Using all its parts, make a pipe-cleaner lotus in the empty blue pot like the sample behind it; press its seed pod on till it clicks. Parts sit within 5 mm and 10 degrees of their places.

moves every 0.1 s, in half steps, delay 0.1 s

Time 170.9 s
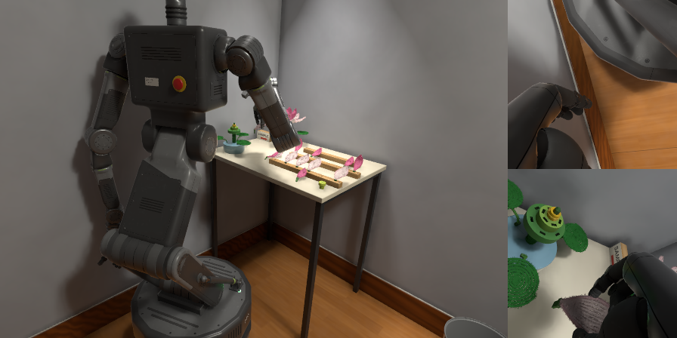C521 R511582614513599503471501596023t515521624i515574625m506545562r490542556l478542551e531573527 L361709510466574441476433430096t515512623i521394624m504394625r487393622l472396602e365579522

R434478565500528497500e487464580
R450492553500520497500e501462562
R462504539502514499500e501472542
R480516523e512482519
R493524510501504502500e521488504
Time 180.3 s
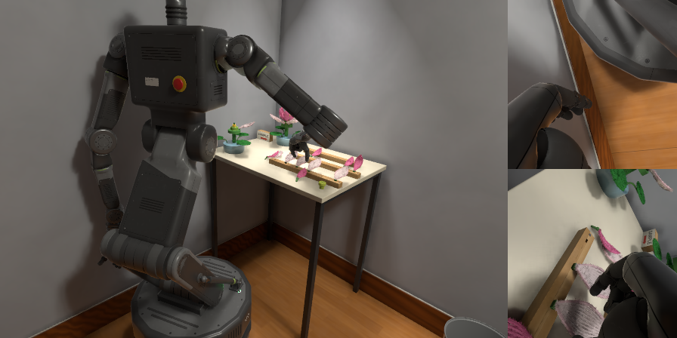C521 R556607567526594524431500572032t515514624i515580626m506543574r490540566l479539559e553548465 L361709510466574441476433430096t515512623i521394624m504394625r487393622l472396602e365579522

R505516506
hold
R498500501
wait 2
Rt500505500i500495500
hold
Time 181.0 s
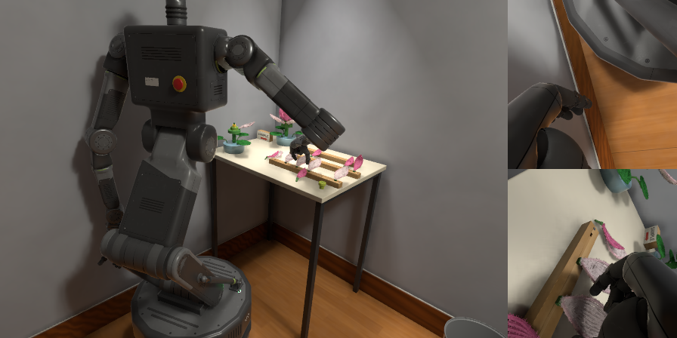C521 R557610567526593525431500572032t515514624i515580626m506543574r490540566l479539559e552551466 L361709510466574441476433430096t515512623i521394624m504394625r487393622l472396602e365579522

Rt500505500i500495500
Rt500504500i500494500
Rt500499500i500499500
Rt500505499i500494499m500500499
Rt500511498i501489498m500500497r500500497l500500497
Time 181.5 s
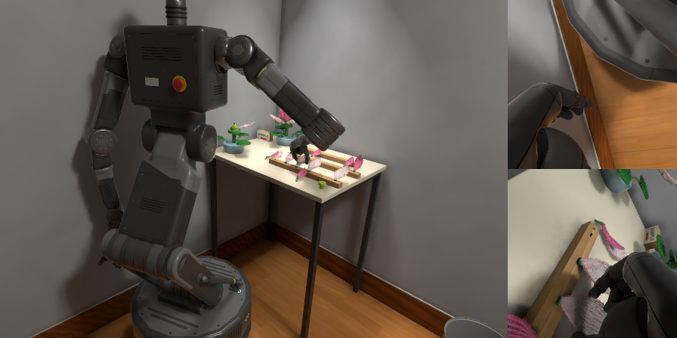C521 R557610567526593525431500572026t515518625i515575626m506543574r490540566l479539559e552551466 L361709510466574441476433430096t515512623i521394624m504394625r487393622l472396602e365579522

Rt501515497i502486497l501500497
R500496503m500500497
R500492503t501515497i502485497m500500497r500500497l501501498
R500482503m500500497l500500498
R500470503m500500497r500500497l500500498
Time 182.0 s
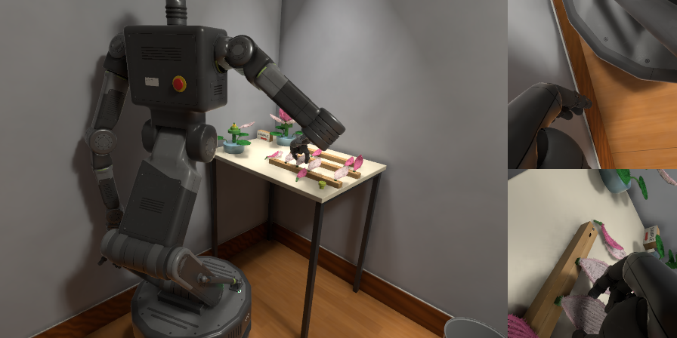C521 R557609567526593525431500572023t515520624i516573625m506544570r491540562l479540556e552550466 L361709510466574441476433430096t515512623i521394624m504394625r487393622l472396602e365579522

R494450509500494500500m500500497r499500497l500500498
R486428518500486500500
R473414530500478500500m500500497r500501497l500501498
R458414544500472500500
R441422555500468500500
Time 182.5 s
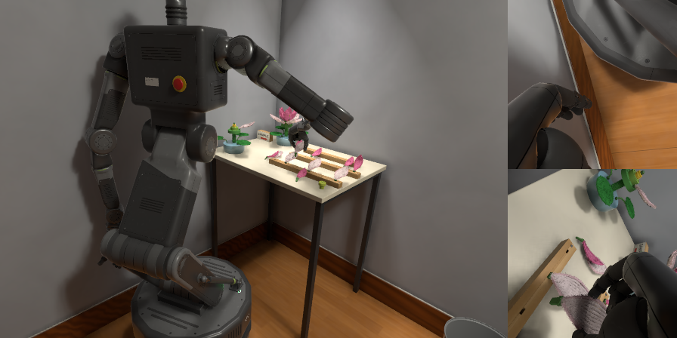C521 R553594571524593528424500565023t515520624i516573625m506544566r490541558l479540553e558544468 L361709510466574441476433430096t515512623i521394624m504394625r487393622l472396602e365579522

R431428562502466499500m500501498r499501499l500501498
R427438563502464499500e512526586
R425444564501462502500
R424452565501460502500m500501499r500502499
R425456567503460500500
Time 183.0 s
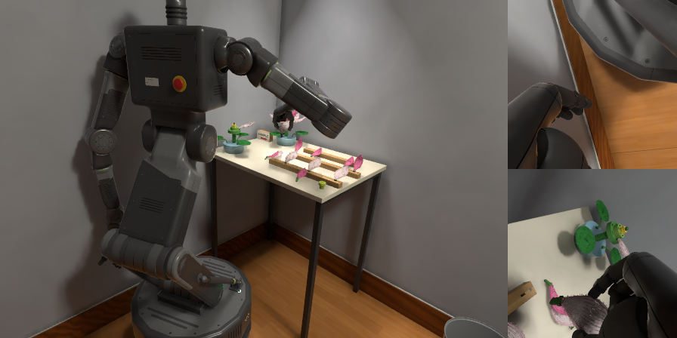C521 R536577586514593534408500538023t515520624i516573625m506545563r490542557l478542551e563547488 L361709510466574441476433430096t515512623i521394624m504394625r487393622l472396602e365579522

R422460566503460500500
R424466565502460499500
R422470566502460499500
R422472566503460500500
R419474569501460502500
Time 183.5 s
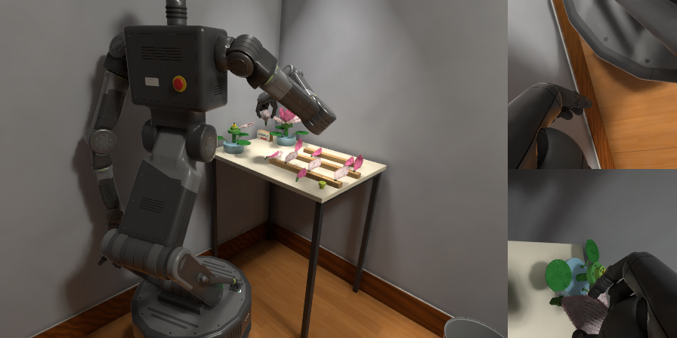C521 R516569603502592539400501504024t515520624i516573625m506545563r490543556l478542551e559553517 L361709510466574441476433430096t515512623i521394624m504394625r487393622l472396602e365579522

R419478571501460502500
R417484573503460500500
R415490574503462500500
R414494572503464500500
R414502575501466502500
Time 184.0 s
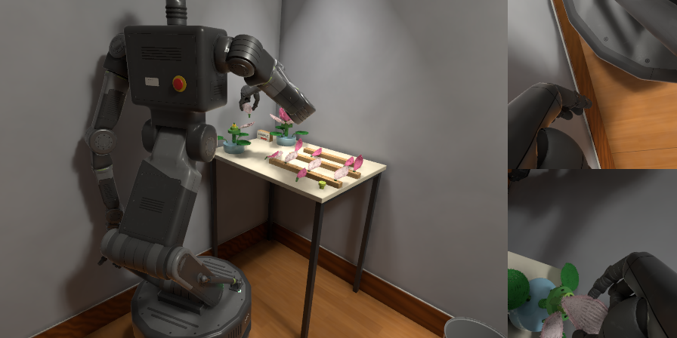C521 R494565621488592538405500469024t515520624i516573625m506545563r490543556l478542551e547550545 L361709510466574441476433430096t515512623i521394624m504394625r487393622l472396602e365579522

R419514571501468502500
R419526571501470502500
R433542561503478500500
R453556548502488499500
R476562531502494499500t502515498
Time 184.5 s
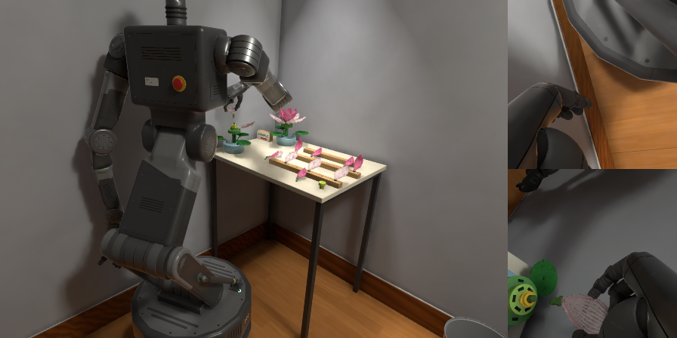C521 R474571637478591535415500447024t515520624i516573625m506545563r490543556l478542551e527543566 L361709510466574441475433430096t515512623i521394624m504394625r487393622l472396602e365579522

R492556513
R500540503
hold
R503502500
hold
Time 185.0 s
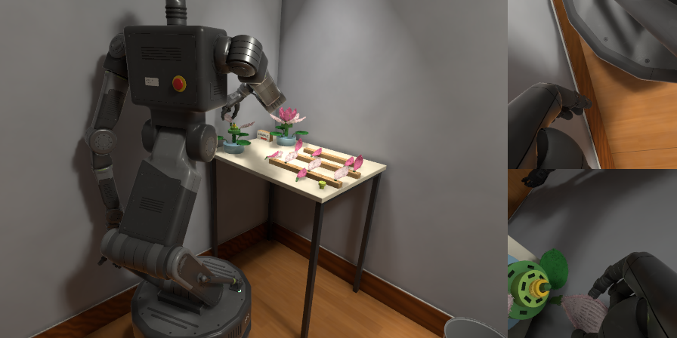C521 R472581640478591535416500445024t516520625i516573625m506545563r490543556l478542551e521545568 L361709510466574441475433430096t515512623i521394624m504394625r487393622l472396602e365579522

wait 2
R503500500
R504500499
R506500498
hold
R503500500
hold
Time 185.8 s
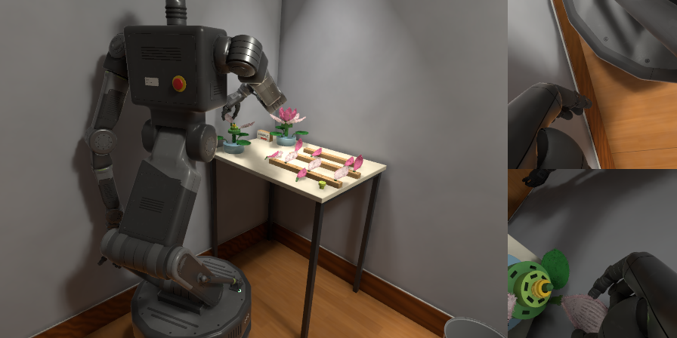C521 R472581640478591535416500445024t516520625i516573625m506545563r490543556l478542551e522545567 L361709510466574441475433430096t515512623i521394624m504394625r487393622l472396602e365579522

hold
R504506502501504502500
R507512502501508502500
R507514502
R503510500
R500506500
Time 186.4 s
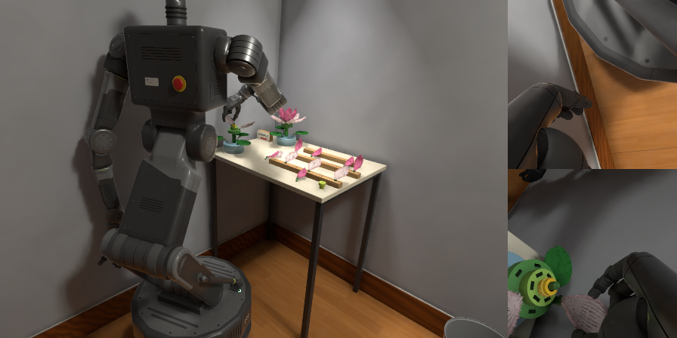C521 R473583640479591536414500448024t516520625i516573625m506545563r490543556l478542551e522546566 L361709510466574441475433430096t515512623i521394624m504394625r487393622l472396602e365579522

R500504500
R502502503
R504504502
hold
R502504499
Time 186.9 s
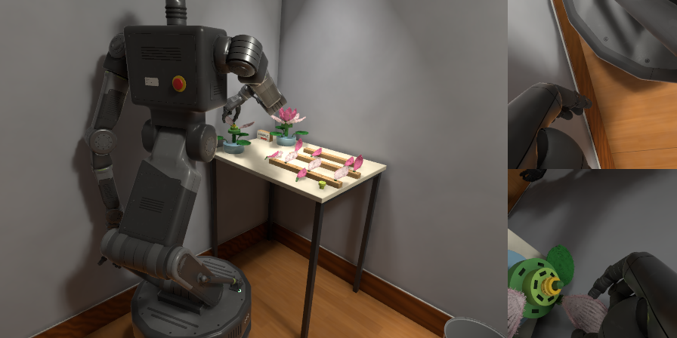C521 R473585640479591536414500448024t516520625i516573625m506545563r490543556l478542551e522547566 L361709510466574441475433430096t515512623i521394624m504394625r487393622l472396602e365579522

R500506500
R501510502
R501510502497500500500
R503508500
R501504502
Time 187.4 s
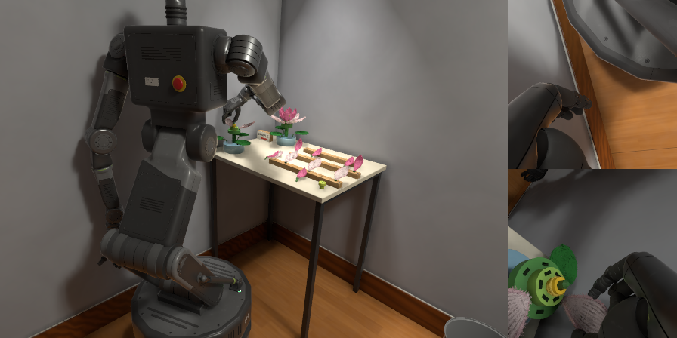C521 R473587640479591535414500448024t516520625i516573625m506545563r490543556l478542551e521547566 L361709510466574441475433430096t515512623i521394624m504394625r487393622l472396602e365579522

R503502500499500498500
hold
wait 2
Rt500507499i500493499
Rt501500500i500499500
Rt500499500i500501500
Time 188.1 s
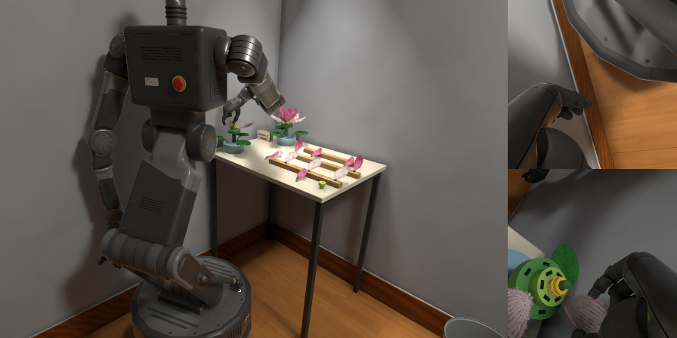C521 R473587640479592534414500448024t516520625i516573625m506545563r490543556l478542551e521547566 L361709510466574441475433430096t515512623i521394624m504394625r487393622l472396602e365579522

Rt500499500i500502500
Rt500498500
Rt500497500i500502500
Rt499492500i500508500m500499504r500498503l500499503
Rt499492500m500498507r500499503
